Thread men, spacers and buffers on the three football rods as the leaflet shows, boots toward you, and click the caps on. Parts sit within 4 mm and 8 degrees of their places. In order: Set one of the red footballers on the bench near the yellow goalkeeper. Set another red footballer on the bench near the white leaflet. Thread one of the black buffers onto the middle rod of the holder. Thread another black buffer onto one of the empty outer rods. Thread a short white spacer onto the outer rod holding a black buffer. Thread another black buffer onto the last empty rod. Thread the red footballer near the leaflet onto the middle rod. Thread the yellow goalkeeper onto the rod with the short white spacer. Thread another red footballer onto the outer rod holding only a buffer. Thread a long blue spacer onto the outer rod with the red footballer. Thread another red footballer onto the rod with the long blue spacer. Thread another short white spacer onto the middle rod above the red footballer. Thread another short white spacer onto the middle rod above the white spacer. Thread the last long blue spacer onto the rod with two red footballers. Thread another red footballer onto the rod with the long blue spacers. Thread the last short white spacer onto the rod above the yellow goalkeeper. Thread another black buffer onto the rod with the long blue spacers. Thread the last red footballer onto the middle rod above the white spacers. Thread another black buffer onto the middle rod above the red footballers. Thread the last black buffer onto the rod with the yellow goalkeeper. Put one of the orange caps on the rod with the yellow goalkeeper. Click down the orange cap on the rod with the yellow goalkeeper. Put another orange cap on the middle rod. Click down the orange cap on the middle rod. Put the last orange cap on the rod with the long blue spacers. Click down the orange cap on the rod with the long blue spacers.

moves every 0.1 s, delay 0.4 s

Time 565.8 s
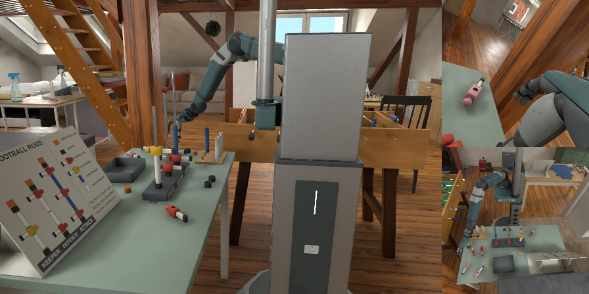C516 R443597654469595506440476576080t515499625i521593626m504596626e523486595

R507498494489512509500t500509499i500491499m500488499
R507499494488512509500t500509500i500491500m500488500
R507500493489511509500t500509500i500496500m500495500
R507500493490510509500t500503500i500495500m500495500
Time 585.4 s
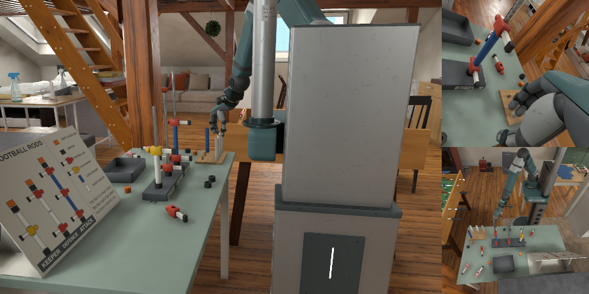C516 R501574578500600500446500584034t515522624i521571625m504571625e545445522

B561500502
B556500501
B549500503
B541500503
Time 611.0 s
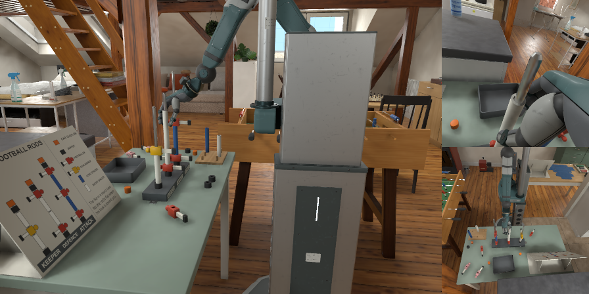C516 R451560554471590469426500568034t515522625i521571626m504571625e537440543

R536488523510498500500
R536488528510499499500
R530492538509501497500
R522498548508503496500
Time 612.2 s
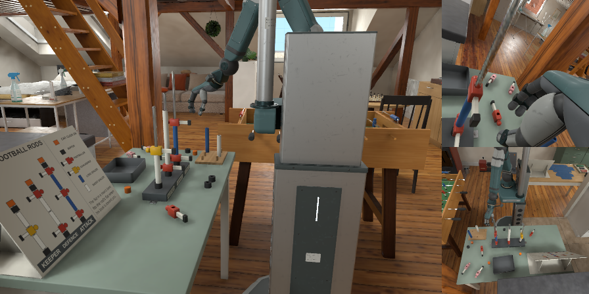C516 R478558596481598494431491572034t515522625i521571626m504571625e550436555

R508520551502502493500
R507519546502501494500
R506515537501501496500
R505511527501501497500
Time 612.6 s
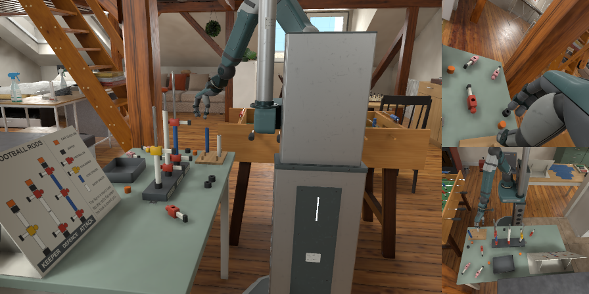C516 R483568621493600498433497575034t515522625i521571626m504571625e545444568

R503505515
R502502505
hold
hold
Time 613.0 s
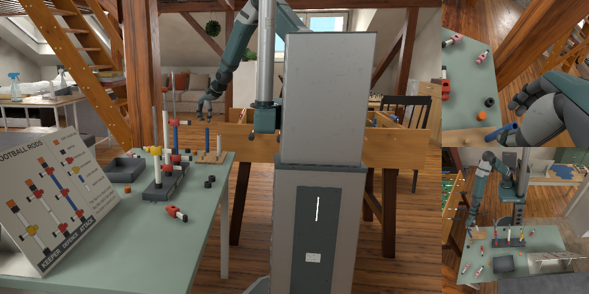C516 R485574635499600499434500575034t515522625i521571626m504571625e543451577

R501503509500501500500
R502509516500502500500
R502518517500502500500
R502525514
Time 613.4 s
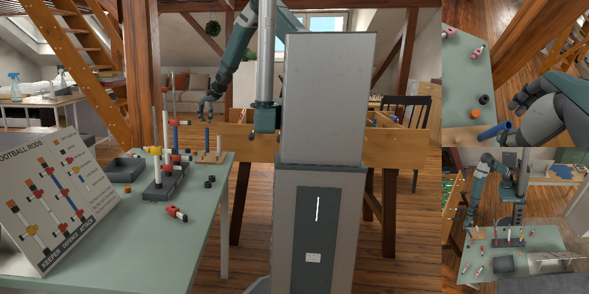C516 R486575638500600500434500576034t515522625i521571626m504571625e543452578

R501528508500501500500
R501528503
R501528501
R501527500t501506500i500493500m500495500
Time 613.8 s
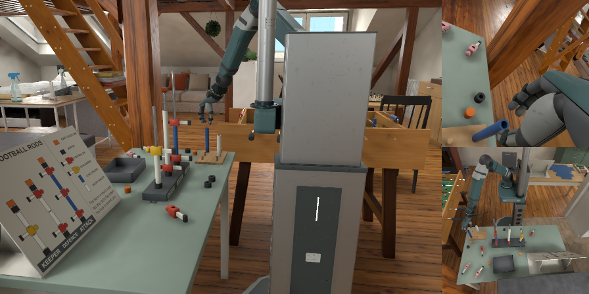C516 R486581644500600500436500577034t515522625i521571626m504571625e541458583

R500523500
R500517500t500506500i500493499m500495500
R501509499t500505500i500492499m500495500
Rt500505500m500495500
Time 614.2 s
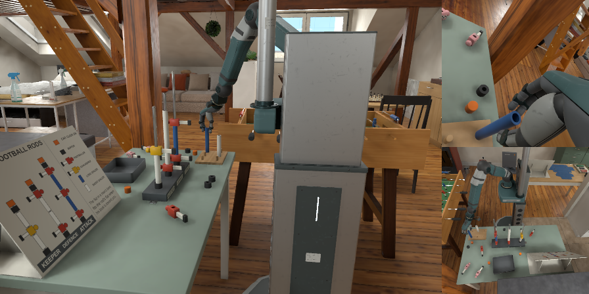C516 R487592645500600499437501578034t515522625i521571626m504571625e537466588

Rt500504500m500495500
Rt500500499i500501500m500495500
Ri500501500m500495500
Rm500495500
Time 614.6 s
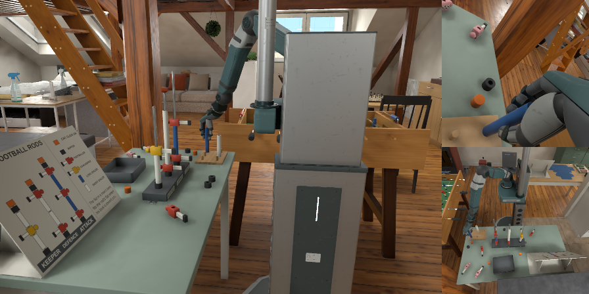C516 R487598645500600500437501578017t515530625i521560625m504564625e536469590

Rm500495500
R500500500t500504499i500497499m500499499
Rt501509498i500494498
Rt501510498
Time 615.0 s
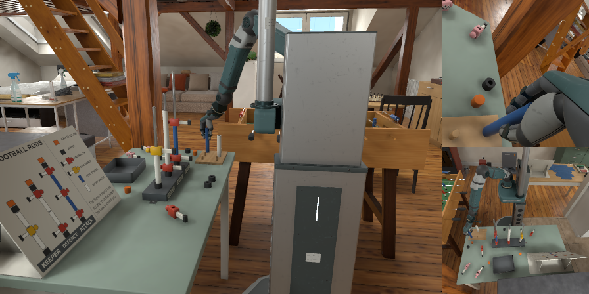C516 R487598645500600500437500578015t515530624i521561625m504559626e536469590

R500498500t500510498i499495499m500498499
R500488500t500510497i499494498m500496498
R500476500t501510497i499493498m500495498
R500466498500499500500t501511497i500492497
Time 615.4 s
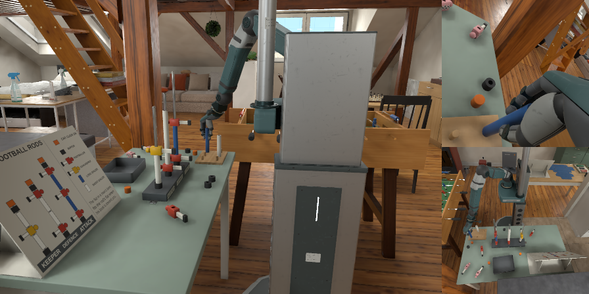C516 R487598645500600500437500578013t516531624i521560625m504558625e536469590

R498459495
R495453489500498500500
R492449483500497500500t501512497i499492498
R490449478500495500500t501511497i499493498
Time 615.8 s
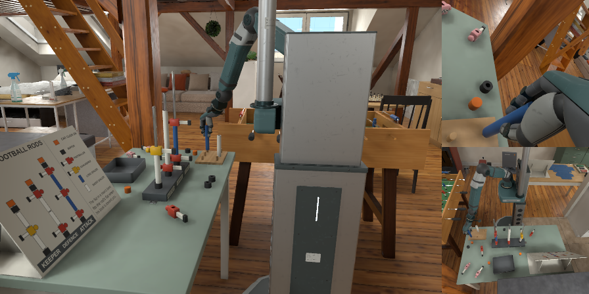C516 R487591645500600500437500578012t515532624i521560625m504558625e539463587

R488449476500495500500t501513496i499491497m500495498
R487450475499495500500t501515495i499490496
R487450474499495500500t501516495i499489496m501494498
R487451473500494500500
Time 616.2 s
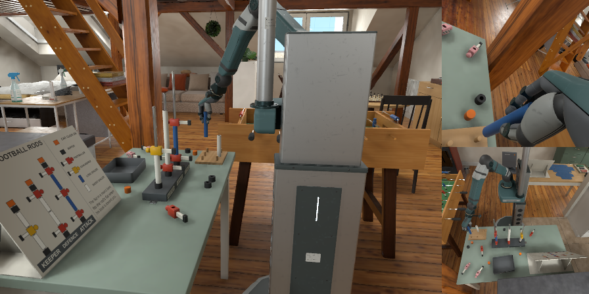C516 R484571639500600500434500575011t515532624i521559625m504558625e544450576

R486451473500494500500m501494497
R486451472499494499500
R485451471499494499500
R485452471500494500500
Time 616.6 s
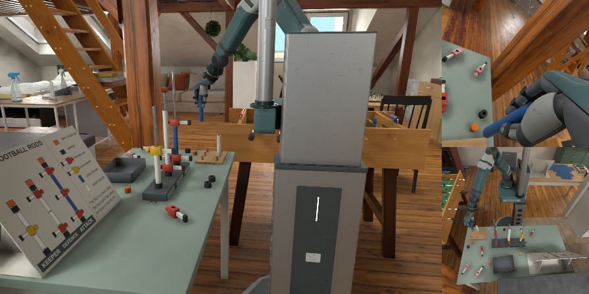C516 R478548628500600501428500569011t515532624i521559625m504558625e551439563

R485452471500494500500
R486453470500494500500
R485453470500493500500
R485453469500493500500
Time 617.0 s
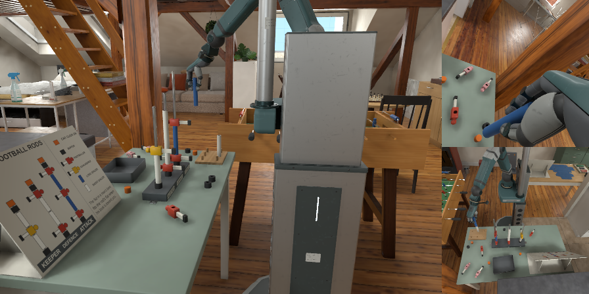C516 R473530618500600500422500563011t515532624i521559625m504558625e558433553

R484453469499493500500t501514496i499491497m500495498
R484454468499493500500t502516495i499490496m500494498
R483457466499493500500
R484464467500493500500t502515496
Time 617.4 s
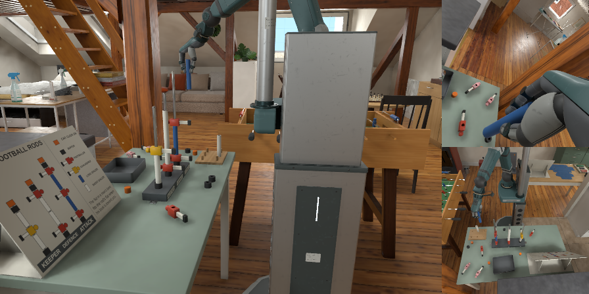C516 R467510606500600501417500555011t515532624i521559625m504558625e563429545

R485472469500493500500t502516494
R487487475500494500500t501514496i500491497m500495498
R490501481500496500500t501511497i500493498m500496498
R495512488
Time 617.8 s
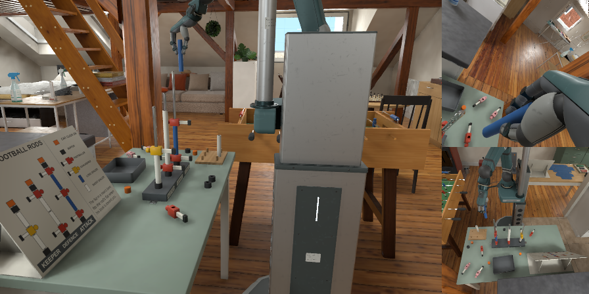C516 R460491593500600500412500547011t515532624i521559625m504558625e565428541

R498516494
R499512498500500500500
hold
hold
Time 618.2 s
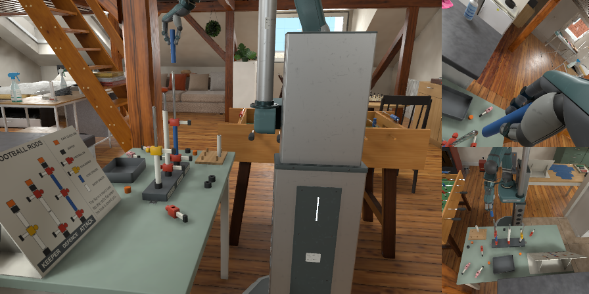C516 R455488584500600500408500540011t515532624i521559625m504558625e564428540

hold
hold
R501502500
R501504499
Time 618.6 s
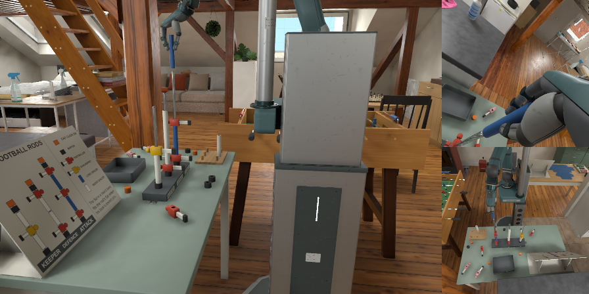C516 R455492583500600500408500539011t515532624i521559625m504557625e564429540

R501505499
R500506499
R500506499500500500500
R500506500
R500505500
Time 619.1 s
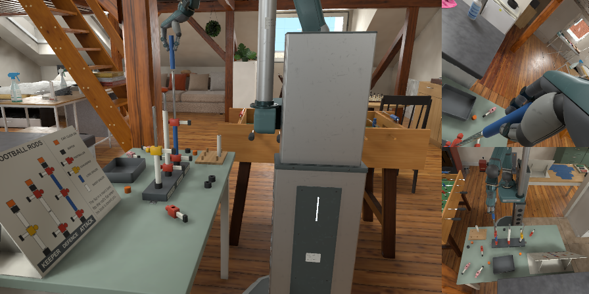C516 R455493583500600500408500539011t515532624i521559625m504557625e564429540

R501506500
R501506500
R500505500
R500503500
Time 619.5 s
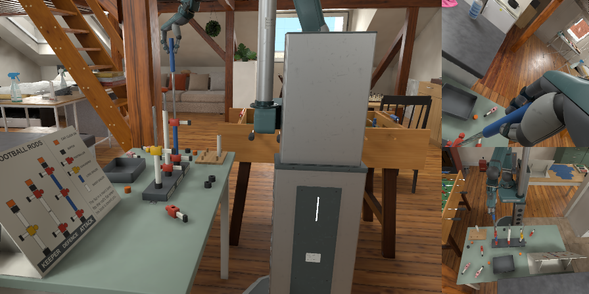C516 R455495583500600500408500539011t515532624i521559625m504557625e563429541

hold
hold
hold
R500508500
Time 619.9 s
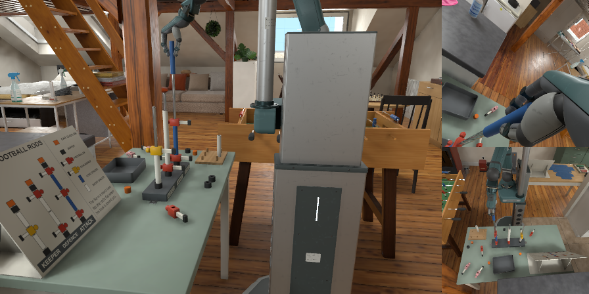C516 R455497583500600500408500539011t515532624i521559625m504557625e563429541

R500515501499501500500
R500518502497505501500
R500516502495509503500
R501518502492513505500
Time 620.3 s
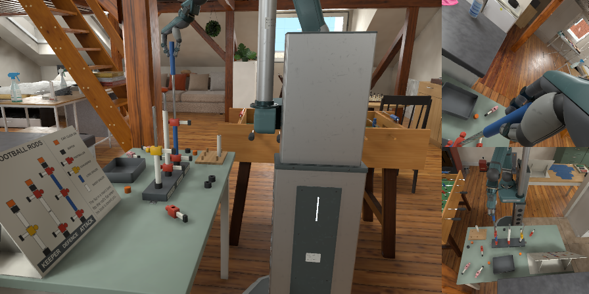C516 R455499583500600500408500539011t515532624i521559625m504557625e563429541

R502521502491515505500
R502523502491515506500
R502523502491515507500
R502524501491516508500
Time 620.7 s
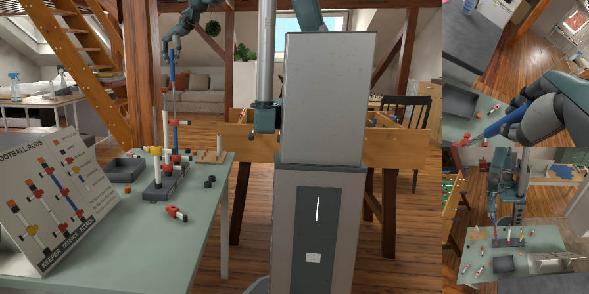C516 R455506583496600493413500550011t515532624i521559625m504557625e562429542

R502525501491515509500t500512496m501497499
R502525501492514509500
R502523501492512508500
R502523500494509507500
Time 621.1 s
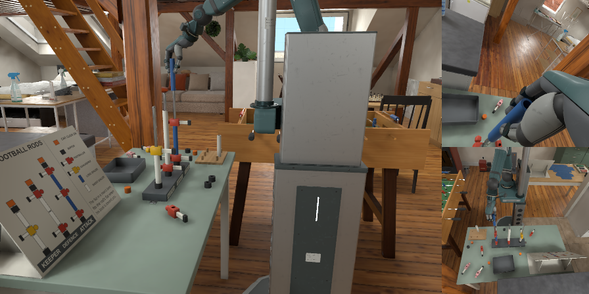C516 R455516584483597482427500568012t515532624i521559625m504557625e561430542

R502525500496506505500
R501530500
R500534500499501501500
R500531500
